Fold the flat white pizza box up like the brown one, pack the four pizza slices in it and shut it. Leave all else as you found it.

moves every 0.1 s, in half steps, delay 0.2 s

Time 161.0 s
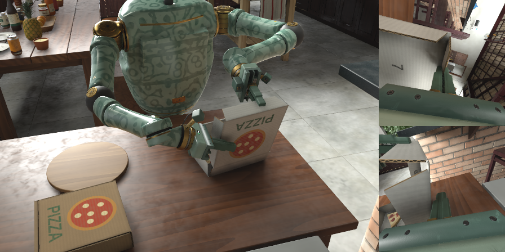C533 R527646441592537515516500401000e427628486 L546621456523518404508402484002e590605554

L500506500469500483500
L500506500469500483500
L502506500471498485500
L500504500471498485500
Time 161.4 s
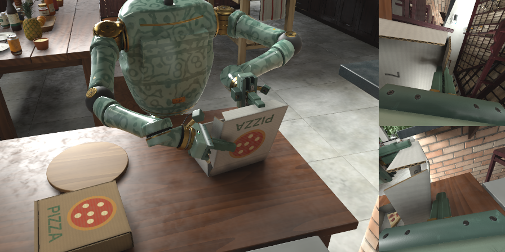C533 R527646441592537515516500401000e427628486 L546622456523491403497400509002e589613553

L500504500471498483500
L500504500469498483500e482524491
L500504500469500485500
L500504500474500487500
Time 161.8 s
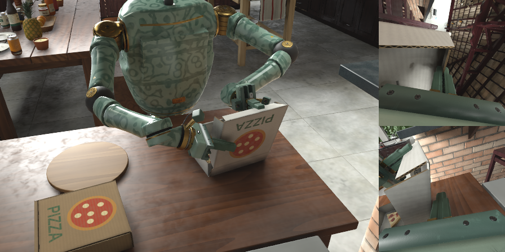C533 R527646441592537515516500401000e427628486 L547623456522466409486406532002e586620552

L498502502480500487500
L500502502490500492500
hold
hold
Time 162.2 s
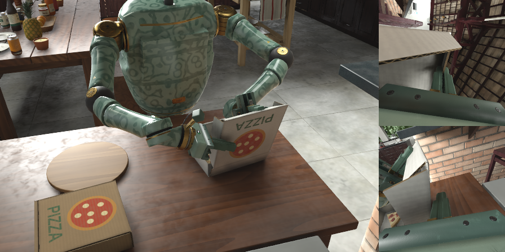C533 R527646441592537515516500401000e427628486 L547624456519451415480413546002e583624551

L491496520506500500540
L483494537512500502540
L480494543514500505540
L480494543516500507522e517492515
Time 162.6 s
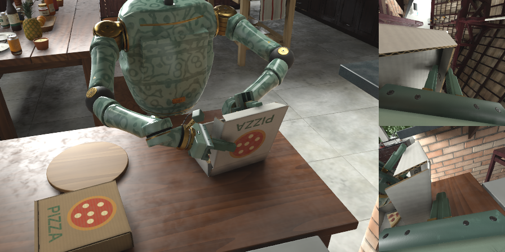C533 R527646441592537515516500401000e427628486 L545623460520455413482411542042e585624553

L482500541522500509500
L483508537526500511500
L481520527528502513500
L481528517527504515500
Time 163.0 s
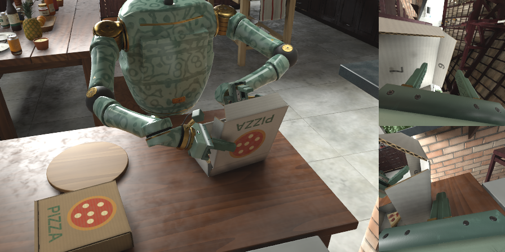C533 R527646441592537515516500401000e427628486 L541624469522471407488404527064e589623557

L481534513527506517500
L480538511527506517500e502498500
L480540511527506517500
L477538513527508517500
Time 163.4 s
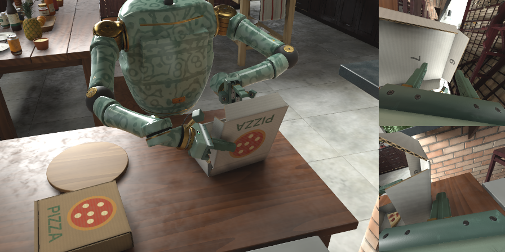C533 R527646441592537515516500401000e427628486 L536633472520497402502400503064e590624558

L475538517529508517500
L473538523529506517500
L469536525527506517500
L469534527527508517500e500498498
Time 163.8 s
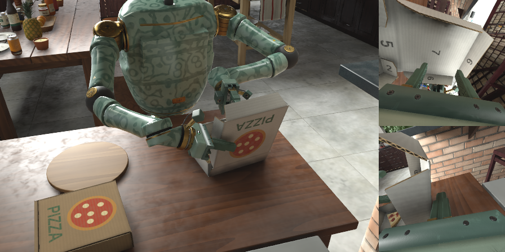C533 R527646441592537515516500401000e427628486 L530642476513521403515403481064e590626558

L469534531527508517500e500494498
L469532537527506515500
L465530539529506515500
L462528541529508517500
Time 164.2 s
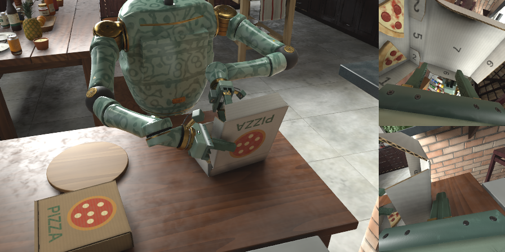C533 R527646441592537515516500401000e427628486 L524648482505540408524411463064e589626558

L464526543527508517500
L464524547527506517500
L460520551529506517500e496494492
L458516552529506517500
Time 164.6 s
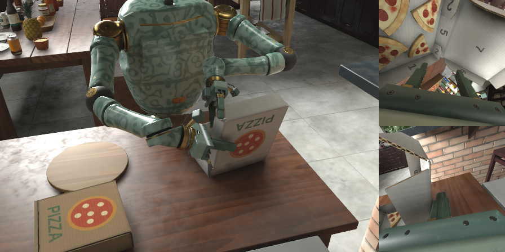C533 R527646441592537515516500401000e427628486 L516655492494559419533425443064e588627558

L458514554527506517500
L458512556527508517500
L458508558527508517500
L458502562529508517500
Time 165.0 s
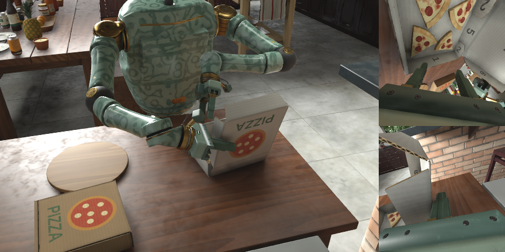C533 R527646441592537515516500401000e427628486 L506658505479574436538446425064e587626556

L460500563529506515500
L460502559525506515500
L462512549522506513500
L464528541520504511500
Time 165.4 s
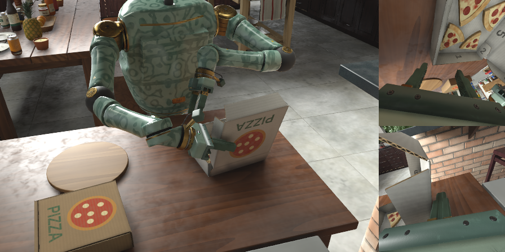C533 R527646441592537515516500401000e427628486 L498659517468582452539465415064e586626554

L469548531516502509500
L473562521510500506500
L486562511504500502500
L496552506
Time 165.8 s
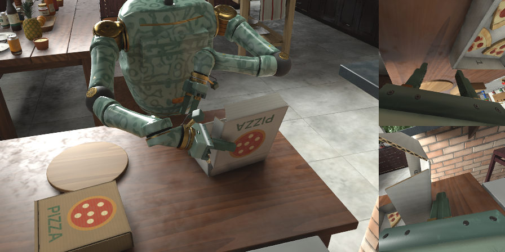C533 R527646441592537515516500401000e427628486 L491669524462585463540478411064e582633555

L500530502500500500500
hold
hold
hold
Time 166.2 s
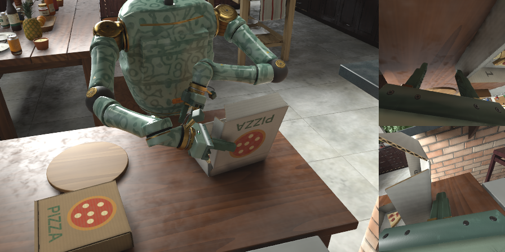C533 R527646441592537515516500401000e427628486 L490676524462585463540479411064e581639558

hold
R509512482504500500540 L502500494
R517524469508498502540 L502500490
R515524479508496502540 L504500490
R504514500508498502540 L502500494
R487504530510498502540e472526505
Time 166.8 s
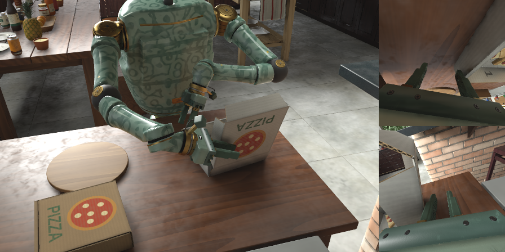C533 R530649437591537517517504402048e438626487 L490676523462585463540479411064e582638558

R474500555512498502528
R470506567518498505500
R469514571524496507500
R472520565528494509500
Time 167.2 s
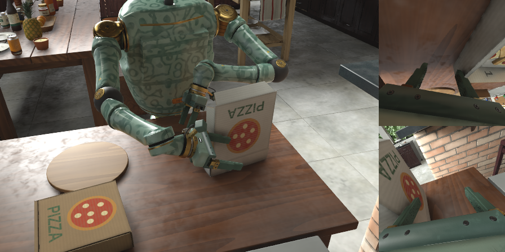C533 R526651445590537522518513402105e426632488 L491676522462585463540479411064e582638558

R476522559528494509500
R478524553528496509500
R478526547526496509500
R480528543522498509500 L500498502
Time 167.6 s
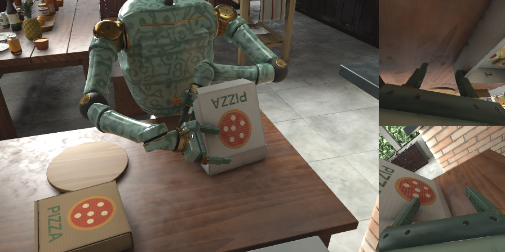C533 R520657460587538533519536409104e417636490 L491676522462585463540479411064e582638558

R485526537518500507500 L498496504
R491514522510500504500
R496506508
hold
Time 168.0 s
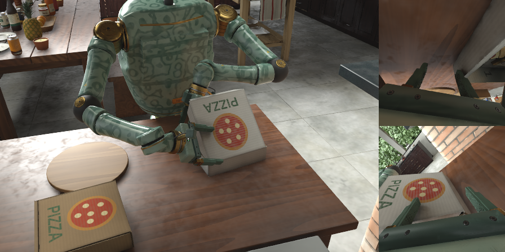C533 R517662467585537538516549414104e413639492 L490676523462585463540479411064e582638558

hold
R500512504500500500500 L493482514504498502500
R500524506 L489468528510498504500
R498524508496498498500 L489468524510500504500
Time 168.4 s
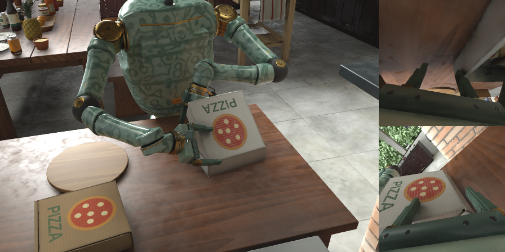C533 R517663467585537538516550415105e413639492 L490675524461585464540481411064e581637557

R496518508490496496500 L493472514508500502500
R496514506488496496500 L496474510508500502500
R496512506488496496500 L496478508506500502500
L498488506
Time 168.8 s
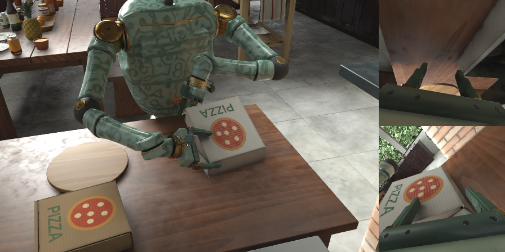C533 R516667469585537538519545413105e412642494 L488669528460586469541487410064e581633554

hold
hold
hold
hold
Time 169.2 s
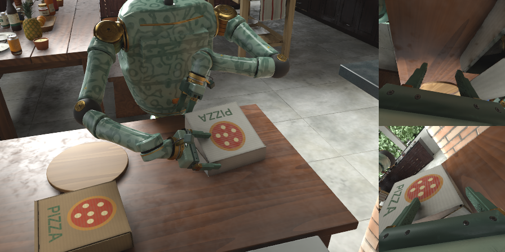C533 R516668469585537538521542412105e412642494 L488667528459586471541489409064e581632553

hold
R500498502
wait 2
R500500502498498498500 L502502492498502500500
R498500504 L507506484494502498500
R498502506496498500500 L509508482492500498500
L509510482490500498500
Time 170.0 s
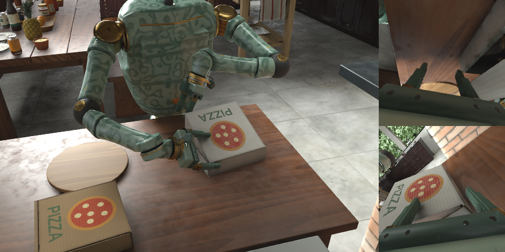C533 R516668470585537538522541412105e412643494 L489667527459586470540487409064e582632554

R498500504 L511510480490500496500
L511512480492500496500
L509512478490500496500
L509510478488500496500
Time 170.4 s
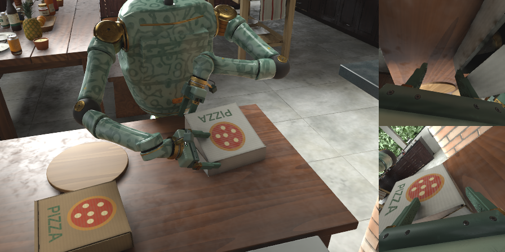C533 R515669470584538538522540411105e411643494 L490669523461585464540481410064e582634556

L507506486
L504502496498500498500
hold
hold
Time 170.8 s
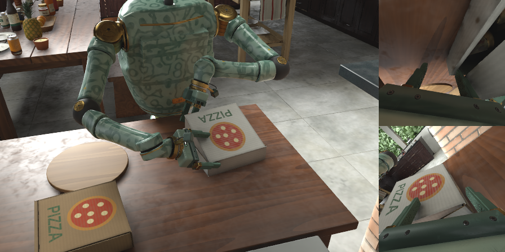C533 R515669470584537538522540411105e411643494 L492672519463584459539474412064e582635557

R500504504490498496500
R498508508482494491500
R496512508476490491500
R496518508474488491500
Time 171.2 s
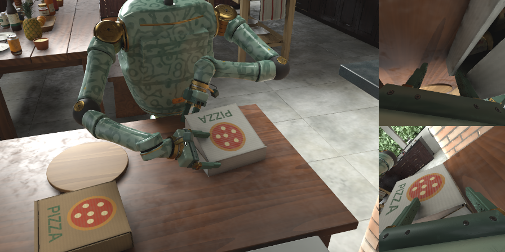C533 R515668470585537537524536410105e411644495 L492672519463584460539474412064e582635556

R498514506480492493500
R500508504488496498500 L498498500500500500500
R498508504492498500500 L494490510504500502500
R498510502492498500500 L489482524510500504500
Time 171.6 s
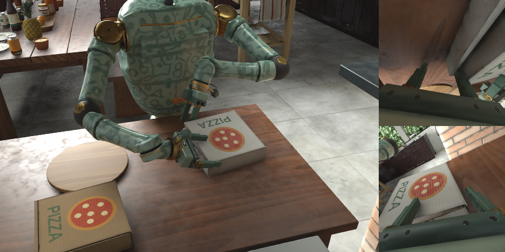C533 R515670472585537538532522408105e411645496 L492672519463584460539475411064e582635556

R500510502492496498500 L487474532514500507500
R500508502490496496500 L487472532514500507500
R498508502490496496500 L491480520510500504500
R498506502490496498500
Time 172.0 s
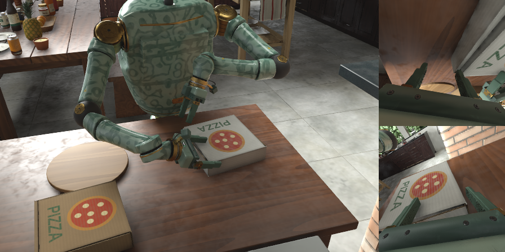C533 R515672472585537538534517408105e411646497 L490667524460585467540483410064e582631554

R500504502
hold
hold
R500482498 L502474500
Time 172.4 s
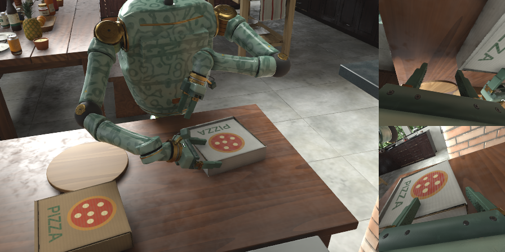C533 R515673472585537538536512408105e411647497 L489666526459586469540487409064e582631554

R498462496 L508452500
R488454492 L524454503502498496500
R474460487 L544466502504498492500
R455462480 L570476503506498490500
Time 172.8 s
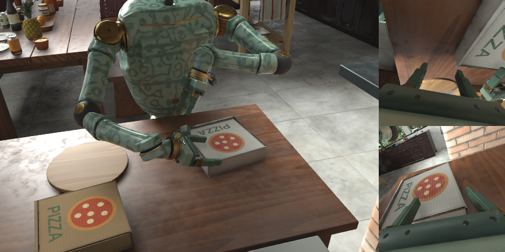C533 R514668471585538538536512408105e410644496 L491659526459586469540486409064e584624552

R439462478 L590482503509498486500
R433462475 L598484506511498484500e556464556
R433462475 L602484506511498484500
R445468478 L602486506511498484500
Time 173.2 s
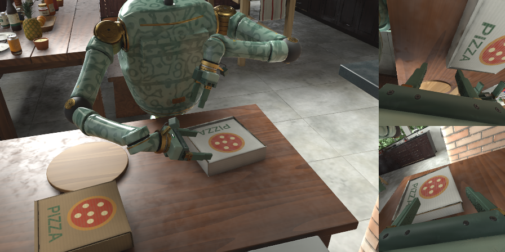C533 R503659467585538537536512407105e401639495 L507654527468591473540488409064e596614561

R459478484 L602486506511498484500
R478488493 L604484504511498484500
L600484504509498484500
L586486505509498486500
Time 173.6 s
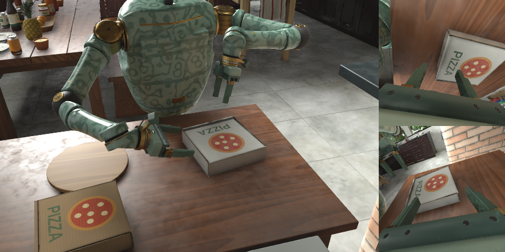C533 R492653462585537538536512407105e395635495 L533650528480596481540490409064e605607576

R500500500 L566490504506500490500
L538496501504500494500
hold
hold
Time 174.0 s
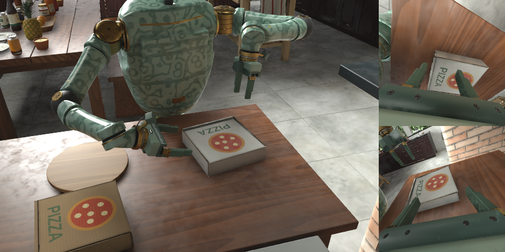C533 R492653462585537538536512407105e396635495 L547648528486598484540491409064e608603584

L498500500500500498500
hold
L500498502
hold
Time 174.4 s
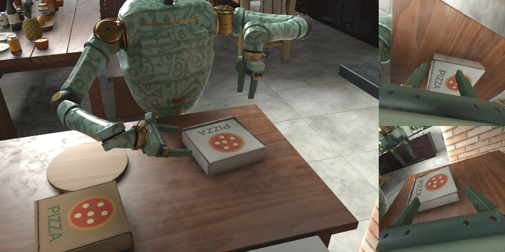C533 R492653462585537538536512407105e396635495 L547648528488598485540491409064e608603583

hold
hold
hold
hold
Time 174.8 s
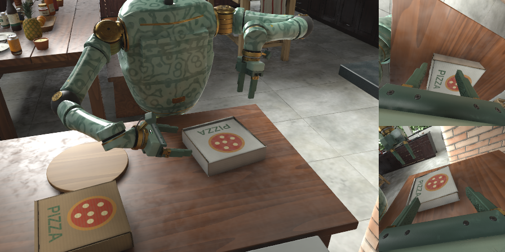C533 R492653462585537538536512407105e396635495 L547648528488598485540491409064e608603584

hold
hold
hold
hold
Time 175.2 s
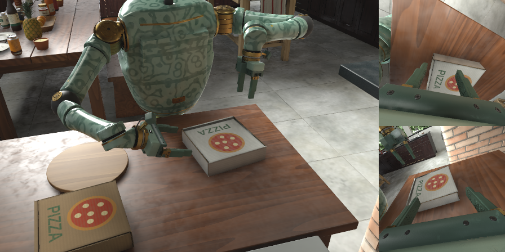C533 R492653462585537538536512407105e396635495 L547648528488598485540491409064e608603584

done
